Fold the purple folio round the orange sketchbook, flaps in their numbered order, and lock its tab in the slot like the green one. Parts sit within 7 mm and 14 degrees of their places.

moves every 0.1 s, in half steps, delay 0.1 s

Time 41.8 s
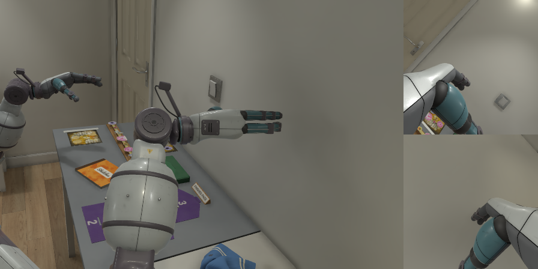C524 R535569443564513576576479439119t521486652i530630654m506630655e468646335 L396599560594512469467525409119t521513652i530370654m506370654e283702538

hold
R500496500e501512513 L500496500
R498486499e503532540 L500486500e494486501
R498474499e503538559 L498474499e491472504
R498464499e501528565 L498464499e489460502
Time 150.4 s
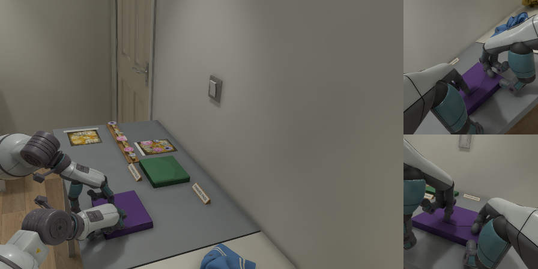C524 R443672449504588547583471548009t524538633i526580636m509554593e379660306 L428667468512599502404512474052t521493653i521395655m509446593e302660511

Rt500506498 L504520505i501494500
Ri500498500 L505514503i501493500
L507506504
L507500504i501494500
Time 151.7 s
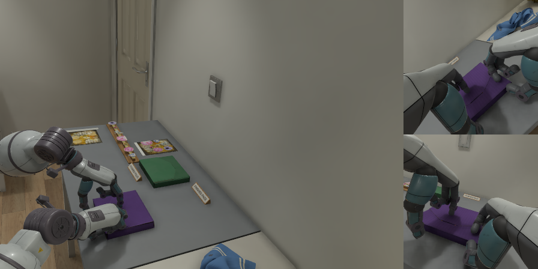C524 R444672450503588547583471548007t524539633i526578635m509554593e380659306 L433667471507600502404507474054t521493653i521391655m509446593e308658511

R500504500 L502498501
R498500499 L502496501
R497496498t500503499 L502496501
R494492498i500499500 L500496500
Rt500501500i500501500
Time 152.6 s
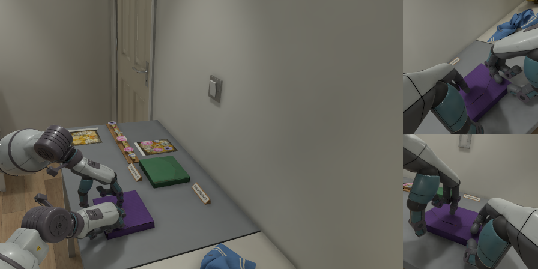C524 R443671449503588547583471548007t524539633i526578635m509554593e380659306 L434665472507600502404507474054t521493653i521391655m509446593e309658512

R499494497t500496500i499504500 L500496500t500506500i500494500
R496488495t500492500i499508500 L500488500t500509500i500491500
R491478487499500497500t500490501i499510500 L497476501501500498500t500511500i500490500
R489468476499502494500t500489501i499511500 L491466504502500494500t500511499i500490499e496492514
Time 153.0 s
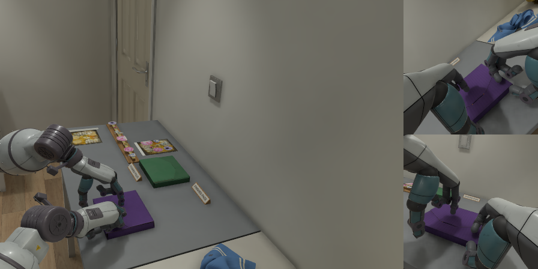C524 R443669448503588547583471548016t524533633i526584635m509554593e380659305 L434664472507600502404507474066t521501653i521383655m509446593e310658512

R487458465499502490500t498489506i498510505 L475458510504500486500t500510499i500491498e472492522
R482454458498502485500t496489511i497509510 L460454515506500480500t501507498i501493498e446494525
R480452449497502482500t497489515i497510516 L448454519507500474500
R479452447497502479500t499492513i498509513 L444452521509498470500t500502500
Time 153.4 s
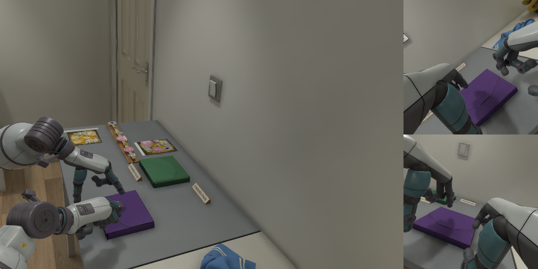C524 R440660441512588546581464547037t521519642i523598644m509554593e377656296 L428654474519598505405519474083t521512652i522372653m509446593e300656517

R479452447497502479500t503490508e479476447 L441454522509498470500
R482452446497504479500t502491504i500510503e479474447 L442454520509500470500
R483454449496504481500t501490501i500512501 L445456519509500470500
R482460453497502482500t499488500i500513500 L450460518508500472500
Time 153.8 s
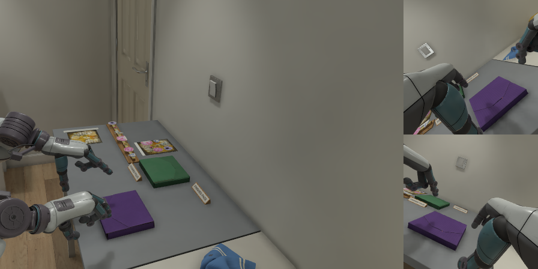C524 R437650429526586544575453546056t523506653i521611655m509554593e372650285 L417644479540591511412541475085t521514652i522371653m509446593e280654521

R489470465497502486500t498487500i500510500 L463472514506500480500
R493482477498502492500t499488499i500510499 L476482508503500488500
Rt500490498i501508498
R501500498 L499500502501500498500
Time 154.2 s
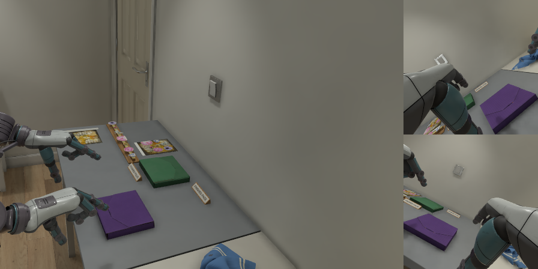C524 R434643422534584542571447546081t521490653i521626654m509554593e369648280 L410638482551585514418553477085t521514652i522371653m509446593e269652522

hold
hold
hold
hold
